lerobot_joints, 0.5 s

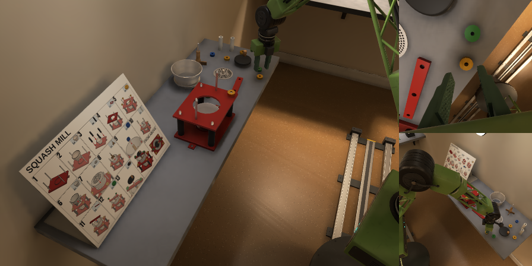R joints 17 36 104 0 41 11, 802 -219 52, 0 0 -100, -47 -88 0, 40. Torso joints 549. Base. Camera 247 839 855, 45 -53 -72, -76 -66 1
{"j1.pos": 16.5, "j2.pos": 35.6, "j3.pos": 103.8, "j4.pos": 0.3, "j5.pos": 40.7, "j6.pos": 11.1, "grip.pos": 38, "t1.pos": 549.0, "forward.pos": 0.0, "left.pos": 0.0, "turn_left.pos": 0.0}

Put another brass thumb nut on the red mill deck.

{"j1.pos": 16.6, "j2.pos": 36.0, "j3.pos": 103.8, "j4.pos": 0.3, "j5.pos": 40.2, "j6.pos": 10.3, "grip.pos": 39, "t1.pos": 548.9, "forward.pos": 0.0, "left.pos": 0.0, "turn_left.pos": 0.0}
